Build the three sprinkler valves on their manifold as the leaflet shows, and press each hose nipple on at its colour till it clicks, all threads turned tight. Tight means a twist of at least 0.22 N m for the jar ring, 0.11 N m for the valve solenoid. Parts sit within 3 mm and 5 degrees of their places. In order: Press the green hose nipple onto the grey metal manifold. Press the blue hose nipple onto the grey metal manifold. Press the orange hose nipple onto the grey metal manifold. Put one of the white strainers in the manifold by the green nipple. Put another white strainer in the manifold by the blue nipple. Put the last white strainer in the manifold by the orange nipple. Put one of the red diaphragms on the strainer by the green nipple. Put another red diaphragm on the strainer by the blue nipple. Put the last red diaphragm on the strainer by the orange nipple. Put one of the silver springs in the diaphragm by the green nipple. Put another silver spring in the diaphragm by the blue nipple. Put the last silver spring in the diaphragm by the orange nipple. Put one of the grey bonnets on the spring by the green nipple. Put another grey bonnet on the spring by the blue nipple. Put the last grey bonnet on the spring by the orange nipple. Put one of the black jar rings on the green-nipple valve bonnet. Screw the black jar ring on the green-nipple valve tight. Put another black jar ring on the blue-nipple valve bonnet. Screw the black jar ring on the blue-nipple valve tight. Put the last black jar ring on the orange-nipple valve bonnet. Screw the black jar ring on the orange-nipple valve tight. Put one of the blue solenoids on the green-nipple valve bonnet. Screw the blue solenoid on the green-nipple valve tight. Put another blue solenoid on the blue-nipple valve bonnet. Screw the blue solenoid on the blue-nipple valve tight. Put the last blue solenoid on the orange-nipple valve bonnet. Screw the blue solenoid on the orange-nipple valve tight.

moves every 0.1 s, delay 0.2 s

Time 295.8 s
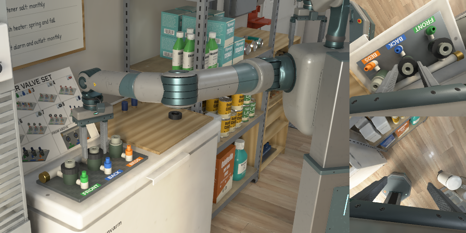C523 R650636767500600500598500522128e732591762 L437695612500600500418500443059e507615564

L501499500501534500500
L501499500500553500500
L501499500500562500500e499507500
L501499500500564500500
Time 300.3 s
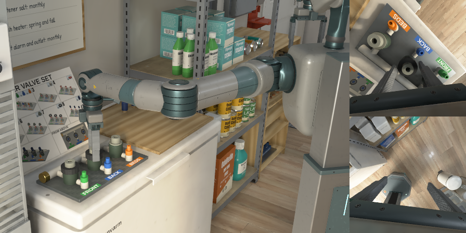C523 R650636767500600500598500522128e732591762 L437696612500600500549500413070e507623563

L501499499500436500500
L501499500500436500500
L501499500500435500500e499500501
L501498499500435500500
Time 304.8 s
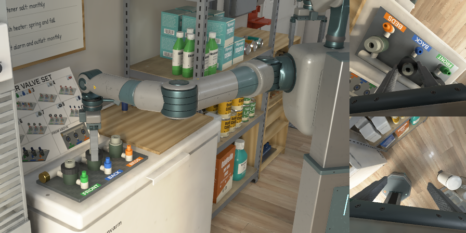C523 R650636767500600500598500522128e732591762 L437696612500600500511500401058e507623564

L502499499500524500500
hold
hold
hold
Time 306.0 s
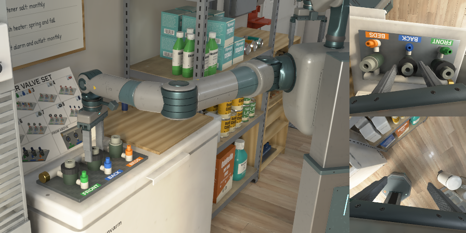C523 R650636767500600500598500522128e732591762 L437696612500600500466500406070e507623563

L510461514500494500510
L517471528500488500500
L524484542500483500500
L529495550500479500500
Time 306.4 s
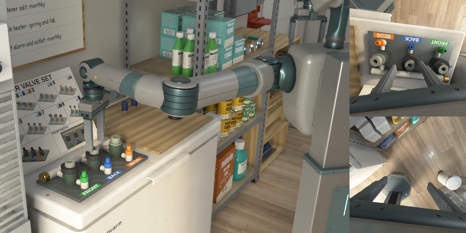C523 R650636767500600500598500522128e732591762 L439685614500600500470500405080e507620563

L531499552500478500500
L531499553501477500500e485500515
L531499554501477500500e482504518
L532499554501477499500
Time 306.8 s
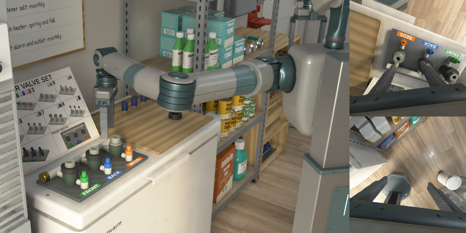C523 R650636767500600500598500522128e732591762 L450682633499600499497499400080e503618568

L532499553501478499500
L531499553500478499500
L531499553500477500500
L532499554501477500500
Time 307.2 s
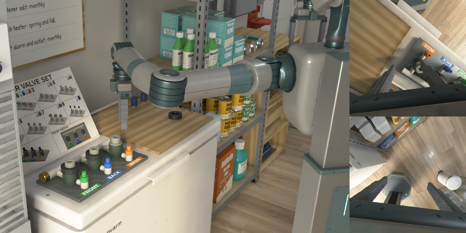C523 R650636767500600500598500522128e732591762 L460682651500600500522500402080e498618574

L532499554501477500500e474507539
L531498553501478499500
L531498553500477499500
L531499554501477500500
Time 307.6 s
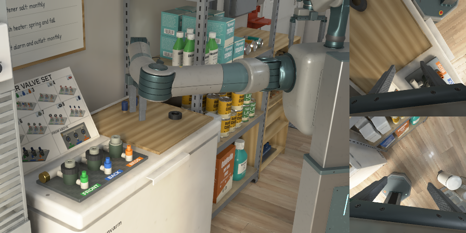C523 R650636767500600500598500522128e732591762 L473682673499600500552500414080e487620591

L532499554501477500500
L532499553501478500500
L531499553500478500500
L531499554500478500500
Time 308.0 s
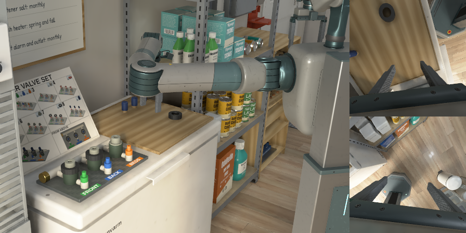C523 R650636767500600500598500522128e732591762 L485682692500600500574500433080e479623610

L531499554500478500500
L532501554501478500500
L531504553501479500500
L528509547501479500500e499510558
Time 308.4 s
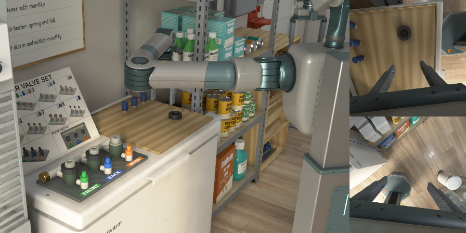C523 R650636767500600500598500522128e732591762 L495682710499600499588500453080e475626628

L523514539501480500500e501509546
L516518526501486500500e502507531
L510519515
L505513506
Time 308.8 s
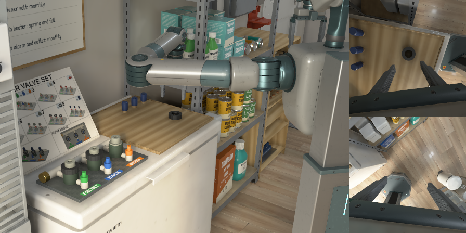C523 R650636767500600500598500522128e732590762 L507686729500600500598500481080e475631652

hold
hold
L501499499
L501499499500500500500
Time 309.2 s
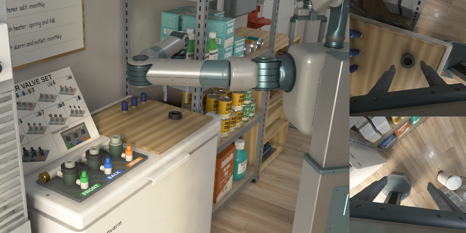C523 R650636767500600500598500522128e732590762 L508691731500600500599500484080e475632653

L501501499
L501508498
L500517498
L500525498
L500528498
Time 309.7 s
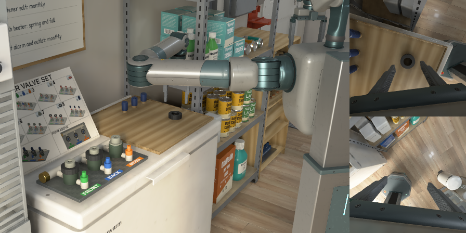C523 R650636767500600500598500522128e732590762 L508693731500600500599500484080e475633653

L501528498
L501525499
L501519500
L501513500
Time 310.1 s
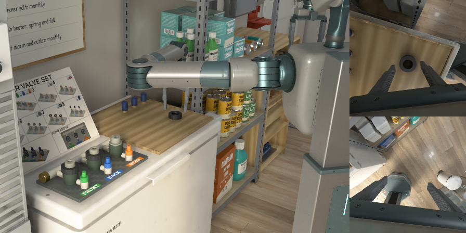C523 R650636767500600500598500522128e732590762 L508703731500600500599500484080e475636652

L501506499
L501502499
hold
hold
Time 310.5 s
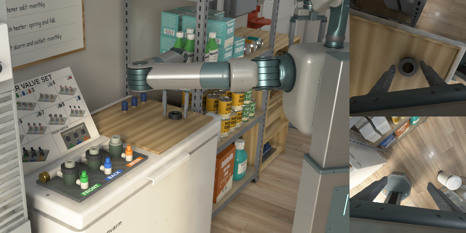C523 R650636767500600500598500522128e732590762 L508708731500600500599500484080e475637652

L501499499500500500476
hold
hold
hold
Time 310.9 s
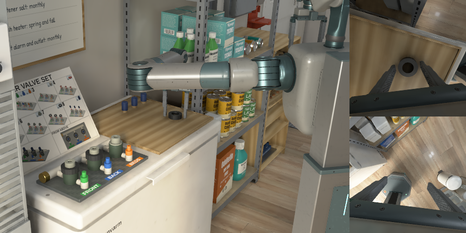C523 R650636767500600500598500522128e732590762 L508708731500600500599500484062e475637652

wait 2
L502487499
L501473499
L499457496
L496449491500499500500
L492452482500495500500
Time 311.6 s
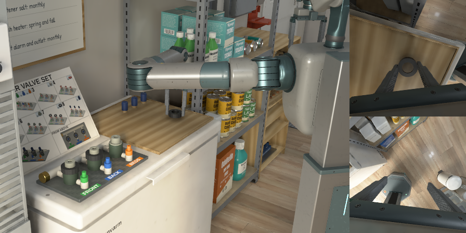C523 R650636767500600500598500522128e732590762 L508704731500600500599500484059e475636652

L488461474500491500500
L484473466500485500500
L480483459499481500500
L477491454499479500500
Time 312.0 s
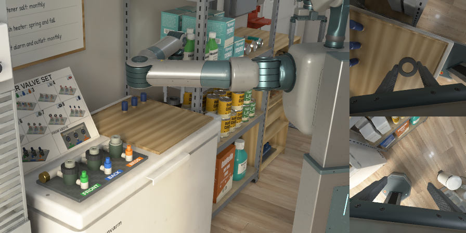C523 R650636767500600500598500522128e732590762 L504687724500600501600500491059e474630642

L475496450499478500500
L474498448500478500500
L473499447500478500500
L473499446500478500500e516489443
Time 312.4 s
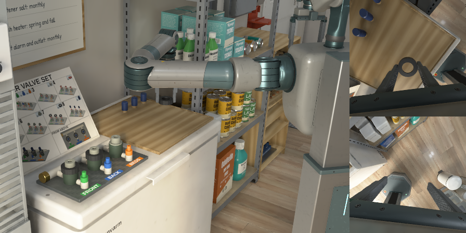C523 R650636767500600500598500522128e732591762 L494684708500600500598500518059e476625622

L473499447499478500500e518491446
L473498447500478500500e520494451
L473498447499479500500e522491451
L473499447500479500500e523492456
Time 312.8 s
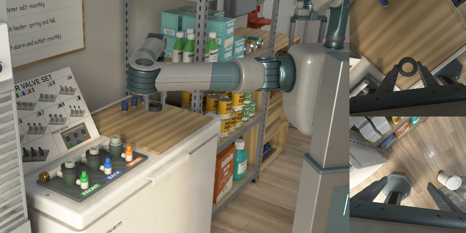C523 R650636767500600500598500522128e732591762 L483684688500600500589500545059e482621601

L473499447499478501500
L473499448500478501500
L473499447500478501500
L473499447500478500500
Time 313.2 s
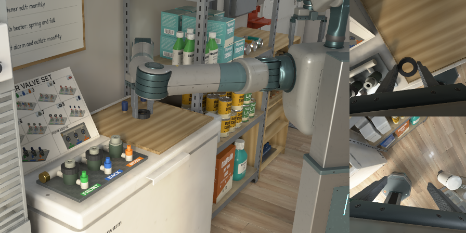C523 R650636767500600500598500522128e732590762 L474684672500600500576499565059e488619588

L474498447500478500500e523495472
L474498448499479500500e520497477
L475498451499480501500e519498479
L480499459499484501500
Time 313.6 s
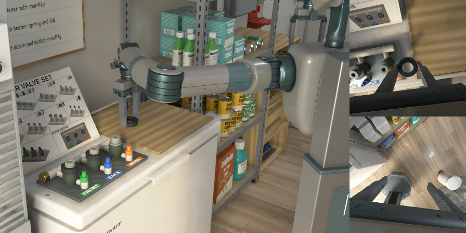C523 R650636767500600500598500522128e732591762 L463684653501600501555499584059e497616575

L486499470500488501500
L492499483
hold
hold
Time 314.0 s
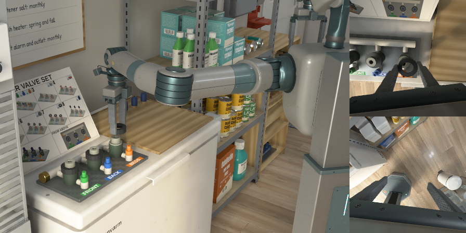C523 R650636767500600500598500522128e732591762 L454684637500600500535500594059e504615568

hold
hold
L501498499500499500500
L501503499
L501511499
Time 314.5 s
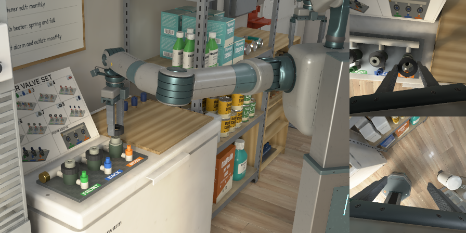C523 R650636767500600500598500522128e732591762 L453684636500600500534500594059e504615567

L501517499
L502518499
L501515499
L502512499
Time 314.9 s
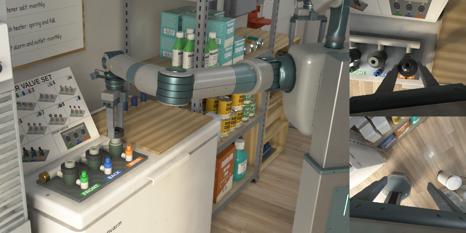C523 R650636767500600500598500522128e732591762 L453688636500600500533500594059e504615568

L501510499
L501509499e499506500
L501506499
L501503499
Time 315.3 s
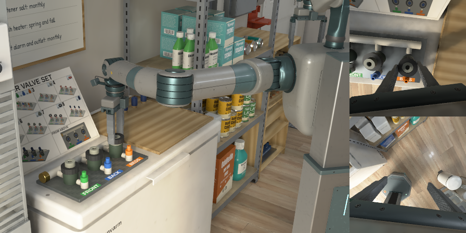C523 R650636767500600500598500522128e732591762 L453693636500600500533500594059e503616568

hold
hold
hold
L501501499500522500500
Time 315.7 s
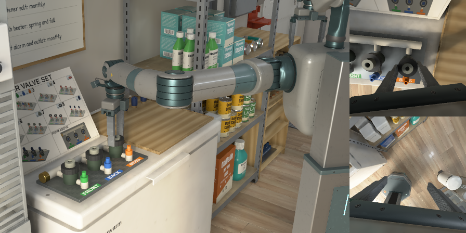C523 R650636767500600500598500522128e732591762 L453694636500600500533500594059e503617568

L501501499500545500500e498502502
L501501499500559500500
L501502499500562500500e500505499
L501502499500563500500
